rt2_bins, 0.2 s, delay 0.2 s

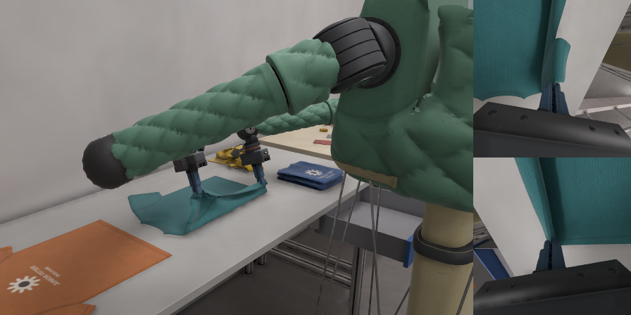R 616 -192 854, -34 0 -94, 94 0 -34, 3. L 613 158 923, -34 1 -94, -94 0 34, 3. Base. Camera -353 1113 1473, 61 -73 -31, -77 -64 0

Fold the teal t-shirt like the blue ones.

0 137 128 130 128 136 128 247 149 128 128 127 136 128 247 128 128 128
